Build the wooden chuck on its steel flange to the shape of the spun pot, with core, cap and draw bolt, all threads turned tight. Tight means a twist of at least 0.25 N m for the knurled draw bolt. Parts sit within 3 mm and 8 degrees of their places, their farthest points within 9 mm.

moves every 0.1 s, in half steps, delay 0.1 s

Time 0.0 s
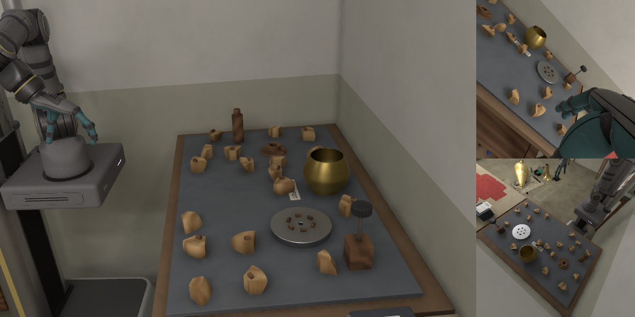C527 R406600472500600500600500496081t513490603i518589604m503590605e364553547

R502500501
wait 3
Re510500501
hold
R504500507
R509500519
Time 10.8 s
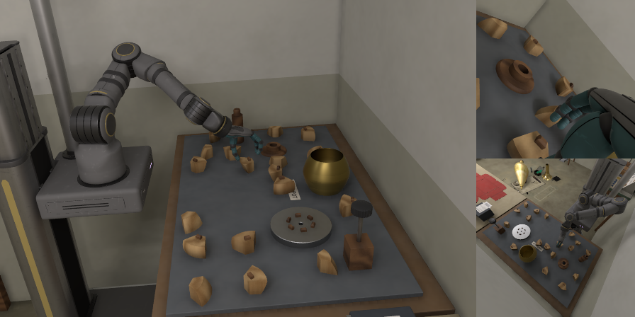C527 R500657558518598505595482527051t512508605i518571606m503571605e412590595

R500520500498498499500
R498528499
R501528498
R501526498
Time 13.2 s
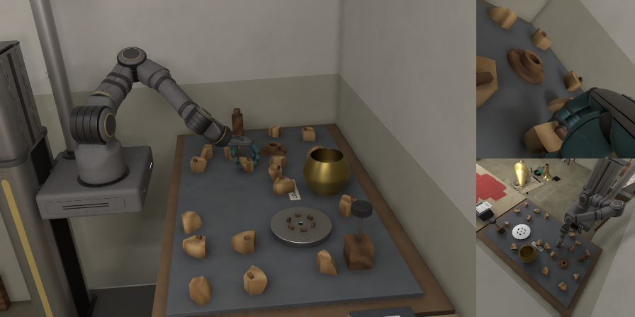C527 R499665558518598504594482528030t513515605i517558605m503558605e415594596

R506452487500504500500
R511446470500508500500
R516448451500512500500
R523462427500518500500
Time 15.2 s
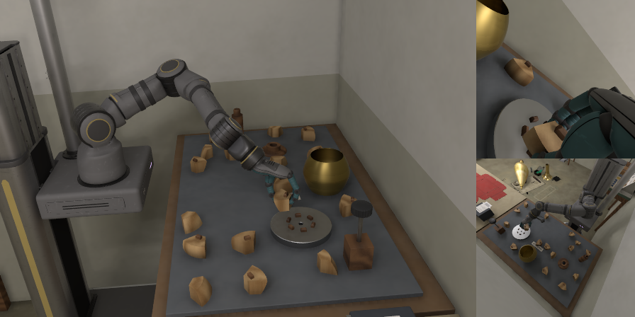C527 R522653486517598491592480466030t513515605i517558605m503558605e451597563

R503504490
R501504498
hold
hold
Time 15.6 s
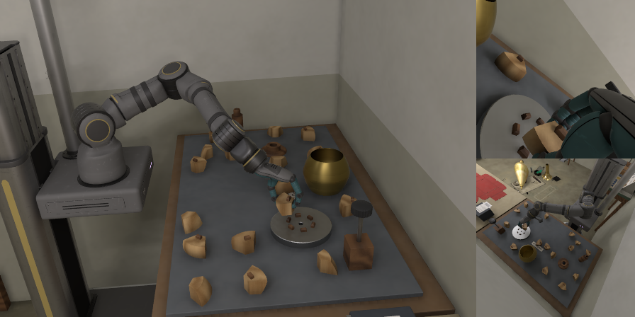C527 R523654483517598489591480463030t512515605i518558605m503558605e452598562

hold
hold
R500512500
R500522500e501498496
R500526500500502500500e500494494
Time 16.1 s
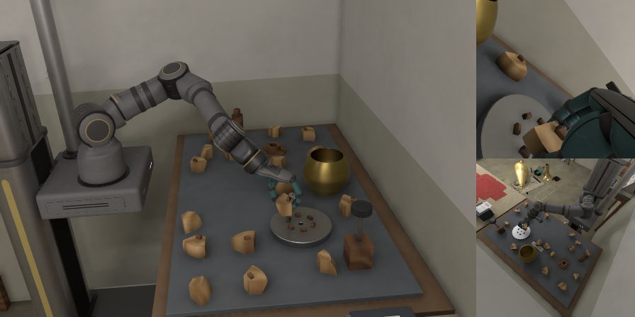C527 R523655483517598489591480463030t512515605i518558605m503558605e452598562

R500520500e498486491
R500514500e499494496
R500512500
R500512500
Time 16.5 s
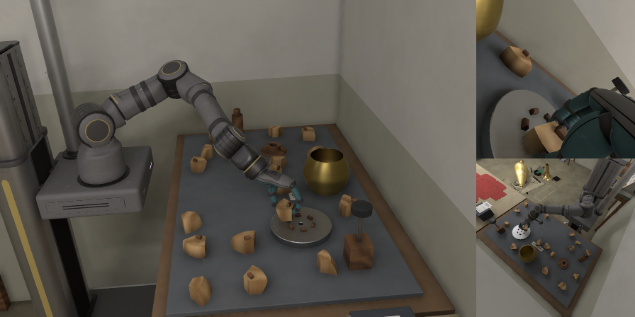C527 R523658483517598489590480462030t512515605i518558605m503558605e452597561

R500512500
R499512498
R501510498
hold
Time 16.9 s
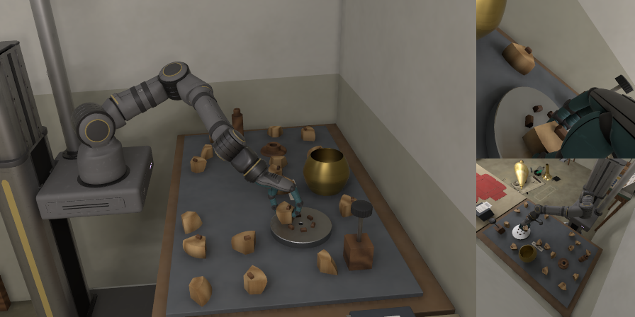C527 R523660483517598489590480462030t512515605i518558605m503558605e453598561

R500504500
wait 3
R500500500t501506499i500496499m500498499
Rt501500500i500499500m500499500
Rt500499500i500501500m500501500
Rt500498500i500502500m500502500
Rt500498500i500502500m500503500
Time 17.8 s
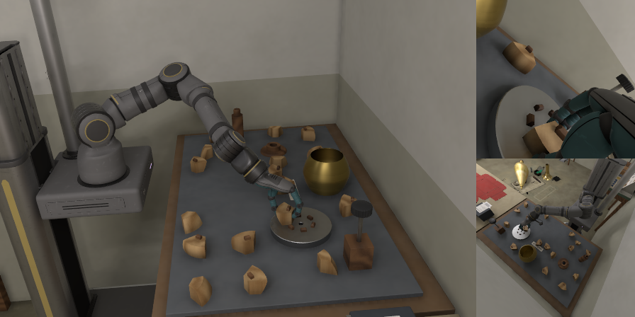C527 R523661483517598489590480462033t512514605i518559606m503559606e453599561

R500498500t500497500i500503500m500503500
R500492500t500493500i500510500m500510500
R501482498i500510500m500510500
R500466500t501497500
R499454502502498501500
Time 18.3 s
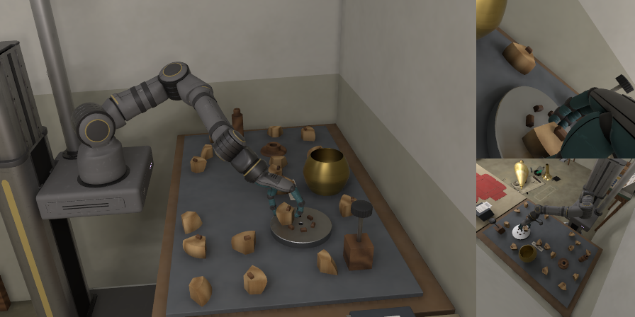C527 R523660483517598489590480462047t512508605i518568606m503568606e453598561

R498456514504496499500
R498466529507494498500
R497482553512490495500
R497492576517486492500
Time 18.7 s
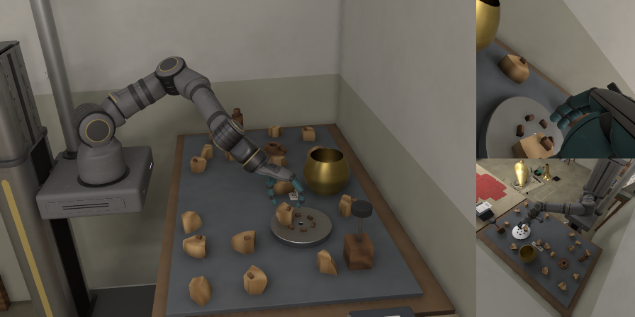C527 R523654484517598490591480463051t513507605i518570606m503571605e451594562

R494498600523482492500
R493498619527480491500
R492500629532478490500
R493500633534476491500
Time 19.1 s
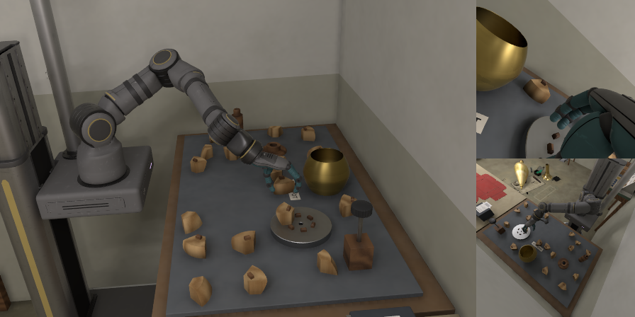C527 R522652498522598502593480468051t513507605i518570606m503571605e446589567

R493502633534476491500
R492500631531476492500
R493500621529478494500
R495502605526482497500
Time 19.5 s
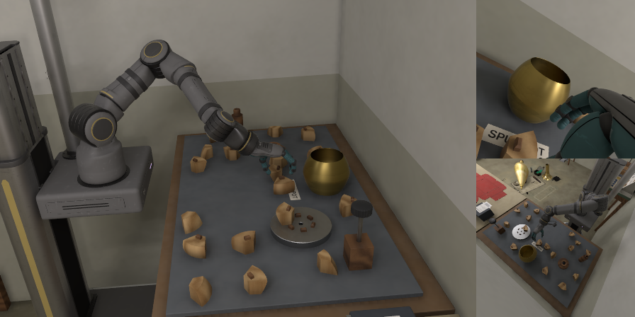C527 R521652524526593526595479478051t513507605i518570606m503571605e439584572

R496512578521486498500
R499524556515490498500
R499528531509494498500
R500524515
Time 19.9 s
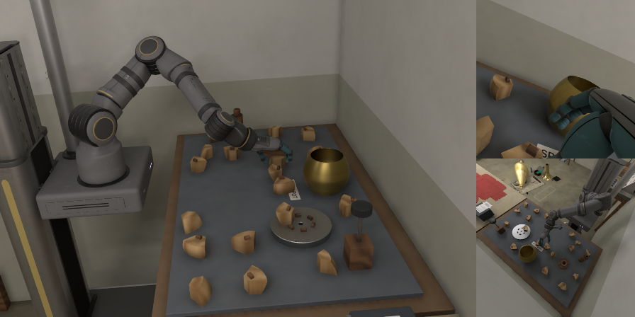C527 R520654540525588540597480485051t513507605i518570606m503571605e436583574

R499516502502498501500
hold
R501502498
hold
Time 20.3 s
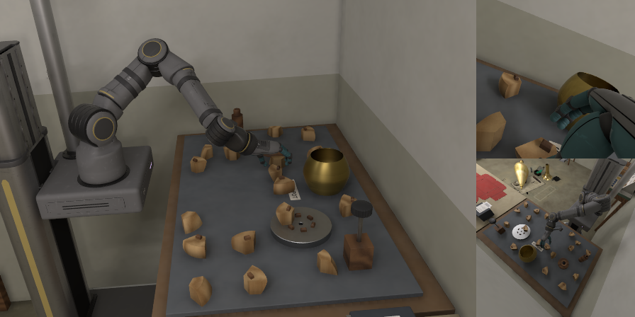C527 R520657542524588542597480486051t513507605i518570606m503571605e438584574

hold
hold
R500510500
R500520500
R500528500
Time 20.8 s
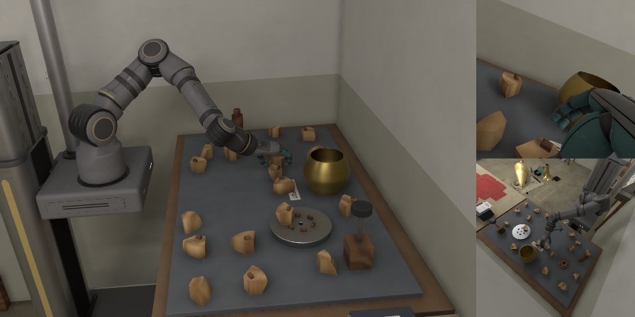C527 R520658542524588542597480486051t513507605i518570606m503571605e438585574

R501530498
R501526498
R501524498t500504500i500498500m500497500
R500518500t500506500i500495500m500495500
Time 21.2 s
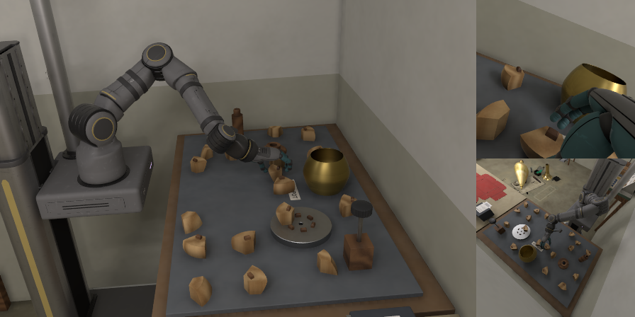C527 R520663542524588542597480486051t513508605i518570606m503571605e440588574

R501512498m500495500
Rt500505500i500495500m500495500
Rt500504500i500495500m500495500
R500500500t500504500i500494500m500494500
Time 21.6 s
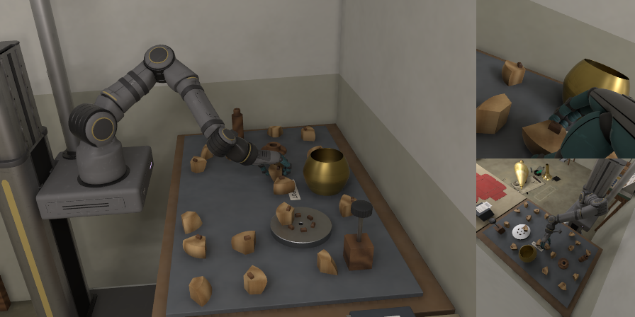C527 R520665542524588542597480486039t513514605i518565606m503565606e441589575

Rt500504500i500494500m500495500
Rt500499500i500499500m500494500
Rm500494500
Rt500504499i500496499m500499499
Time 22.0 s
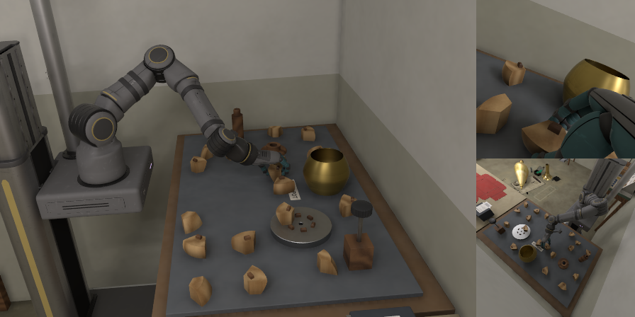C527 R520665542524588542597480486033t513515605i518561606m503560606e441589575

Rt500510499i500493499m500500499
Rt501514497i500491498m500499498
Rt501513498m500497499
Rm500496499
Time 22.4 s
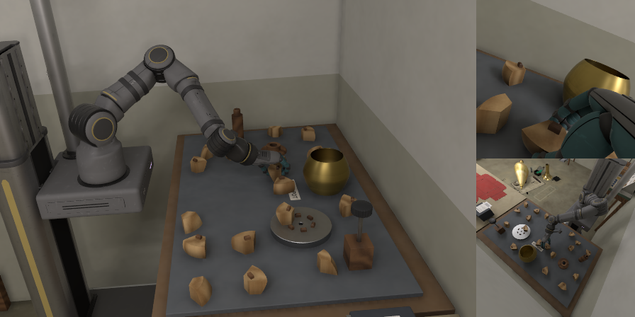C527 R520665542524588542597480486031t512516604i518560605m503560605e441589575

hold
hold
R501492498
R501482498
R502460494
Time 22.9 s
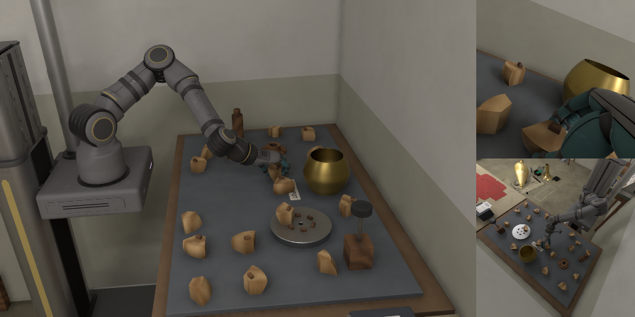C527 R520664542524588542597480486031t512516604i518560605m503559605e441589575

R501442490
R504426478500502500500
R505424466500504500500
R509434453500510500500
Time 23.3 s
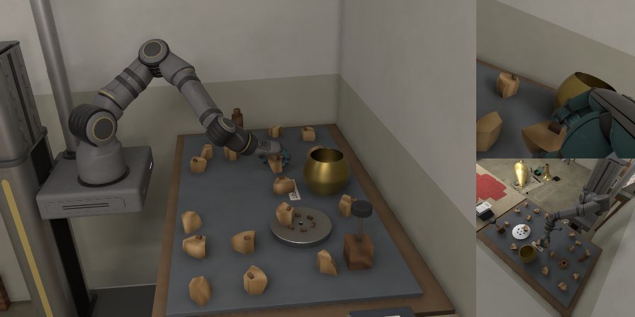C527 R520656541524588542597480486031t512516604i518560605m503559605e438585574

R510450443500514500500
R512470437500518500500
R510486434500522500500
R510496434500528500500
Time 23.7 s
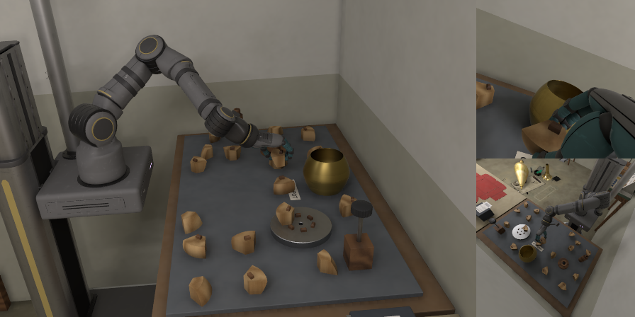C527 R522647531527588540595480478031t512516604i518560605m503559605e438581571

R511500432500534500500
R510500434501538498500
R510498434501542498500
R510500436501546498500e502502501
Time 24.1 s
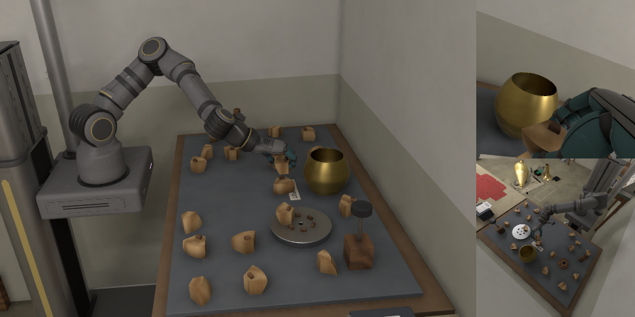C527 R524646520535587534589480460031t512516604i518560605m503559605e440582569

R509500438500548500500
R510500443500548500500
R509500446500548500500
R509500453500550500500
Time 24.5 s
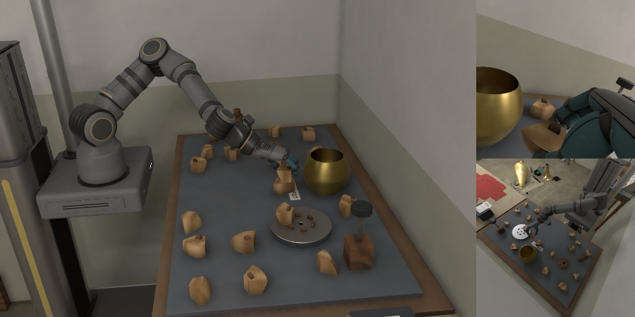C527 R526647509543587523575480437031t512516604i518560605m503559605e440583569

R509500455500550500500
R506500456500550500500
R506500458500548500500
R507500462500544500500e499474468
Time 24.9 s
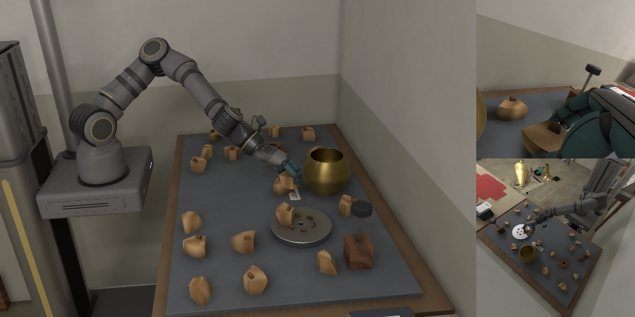C527 R527647501548587510553481418031t512516604i518560605m503559605e440583569

R509498469501538498500e505498489
R508496471499536498500
R506498471501540498500
R506498471500544500500
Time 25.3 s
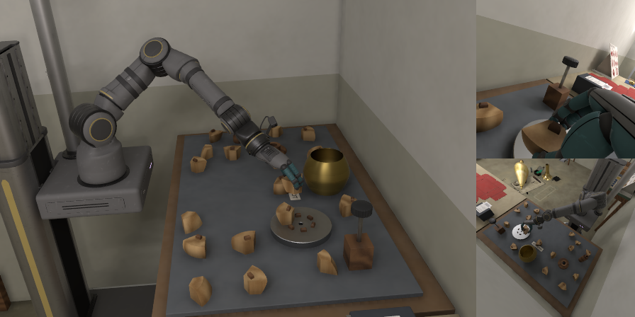C527 R529647496549587501536480409031t512516604i518560605m503559605e441582567

R505498474500540500500e528612539
R504500480498532499500e518572516
R502502486t502512498e510528501
R500504492501510498500e505508497
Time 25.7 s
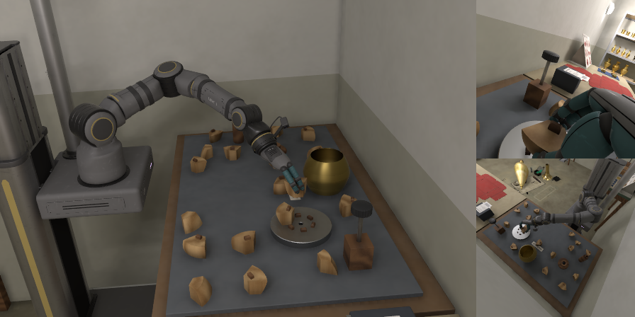C527 R530647491548587488513480403031t512516604i518560605m503559605e446601576

Re501498498
hold
hold
hold
R499510496499498502500
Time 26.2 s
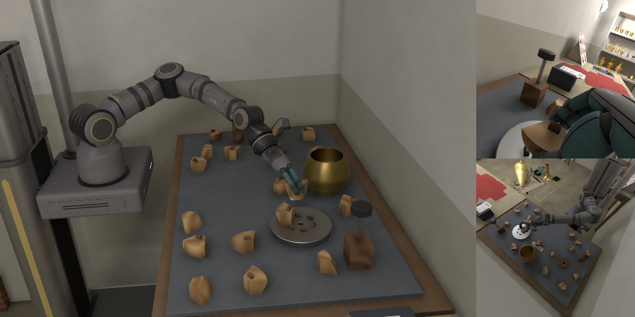C527 R530647490548587487510480402031t513516604i518560605m503559605e446602575

R500520494e505494491
R498528491498498501500e505492489
R500530492
R500530492
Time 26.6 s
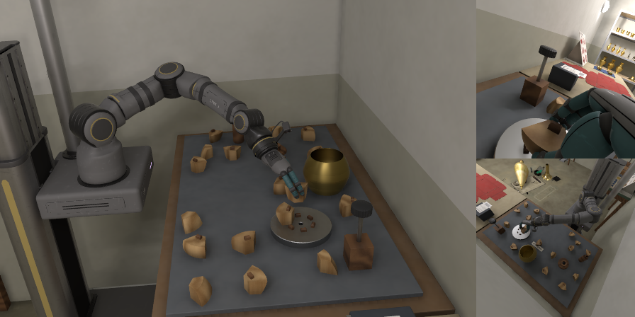C527 R529650489547587487511480403031t513516604i518560605m503559605e447601574

R502528492
R500526492
R500522494
R499518496
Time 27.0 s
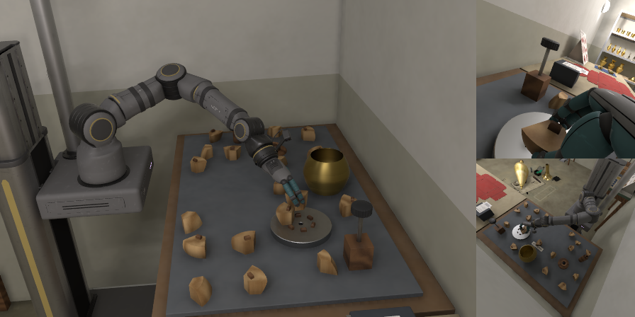C527 R530654488547587487511479403031t513516604i518560605m503559605e448602573

R501516498
R501514498
R501512498
R501512498
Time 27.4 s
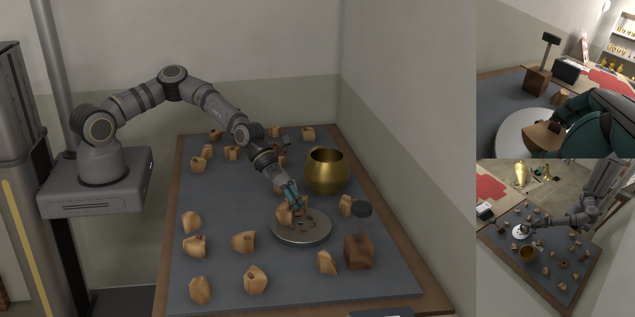C527 R530658488547587487511479403031t513516604i518560605m503559605e449604573

R500512500
R500514500
R500514500
R501508498
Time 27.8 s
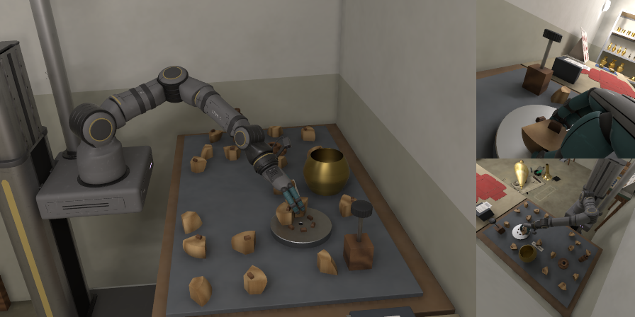C527 R530659488548587487511479403030t514516604i518560605m503559605e449605572

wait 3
Rt500509499i499494499m500498500
Rt500503500i500498500m500499500
Rt500499500i500501500m500501500
R500500500t500499500i500501500m500501500
Rt500498500i500502500m500502500
R500496500t500498500i500502500m500503500
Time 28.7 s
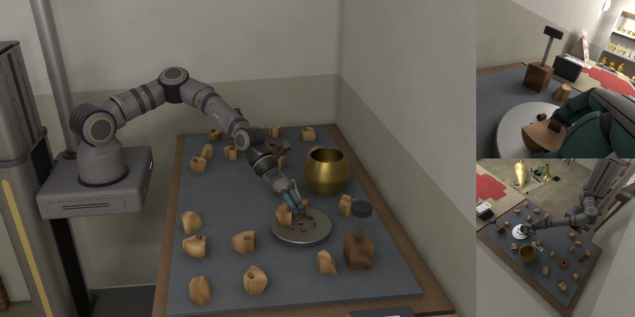C527 R530661488547587487511479403034t513514605i518561605m503560605e449605572

R501492498t500495500i500506500m500507500
R501484498t500493500i500509500m500510500
R501468498t500495500
R500448500
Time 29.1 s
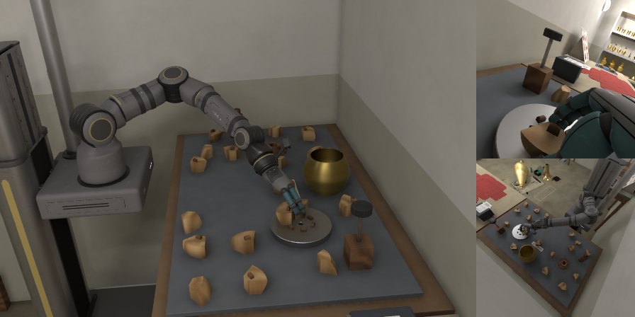C527 R530659488547587487511479403046t513509605i518568606m503568605e449604572

R497424503t499499500
R493410509501498502500
R491404518
R488410528499496502500
